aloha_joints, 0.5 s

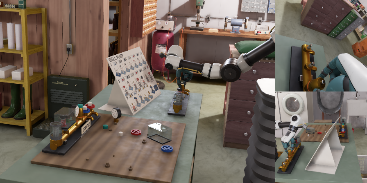R joints 41 15 55 -25 -110 106, 488 -466 972, 0 0 -100, -54 -84 1, 10, tips 14 30 124, 15 65 125, 7 45 63, -10 43 56, -22 42 51. Torso joints 446. Base. Camera 384 1463 1482, 17 -94 -28, -98 -19 4
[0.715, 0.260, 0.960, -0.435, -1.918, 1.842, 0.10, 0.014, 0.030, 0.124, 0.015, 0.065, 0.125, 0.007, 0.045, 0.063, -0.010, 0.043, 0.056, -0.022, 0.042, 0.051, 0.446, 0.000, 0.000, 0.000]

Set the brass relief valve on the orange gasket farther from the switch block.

[0.679, 0.265, 1.023, -0.430, -1.896, 1.772, 0.26, 0.015, 0.019, 0.124, 0.015, 0.074, 0.125, 0.007, 0.044, 0.069, -0.010, 0.041, 0.060, -0.022, 0.040, 0.055, 0.446, 0.000, 0.000, 0.000]
